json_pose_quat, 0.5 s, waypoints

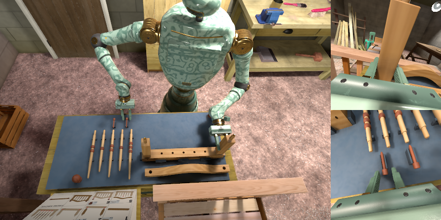R 384 -348 43, 56 11 -82, 18 -98 -1, 33. L 535 225 150, 98 19 -8, 19 -98 0, 39. Base. Camera 885 -78 1064, -50 -3 -86, -13 99 4
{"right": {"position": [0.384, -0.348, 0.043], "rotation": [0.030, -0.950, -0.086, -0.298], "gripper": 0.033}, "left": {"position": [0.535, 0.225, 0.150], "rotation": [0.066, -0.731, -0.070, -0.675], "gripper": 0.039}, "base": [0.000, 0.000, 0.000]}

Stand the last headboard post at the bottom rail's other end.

{"right": {"rotation": [0.028, -0.949, -0.087, -0.302], "gripper": 0.000}, "left": {"position": [0.535, 0.225, 0.151], "gripper": 0.060}}
